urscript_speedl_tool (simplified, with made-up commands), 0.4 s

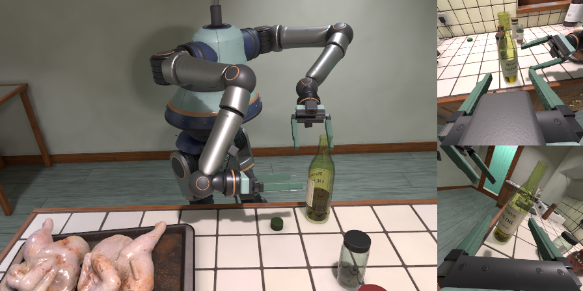R 157 510 700, 99 10 11, 14 -36 -92, 80. L 236 472 807, -10 38 -92, -99 -1 11, 80. Camera 1539, -3 49 87, 100 6 0

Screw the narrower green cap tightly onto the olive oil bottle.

right: speedl(in_tool([-0.016, 0.001, -0.022, 0.45, 0.15, -0.53]), a=5)
right: rq_move(0)
left: speedl(in_tool([0.000, 0.000, 0.000, 0.00, 0.00, 0.00]), a=5)
left: rq_move(0)
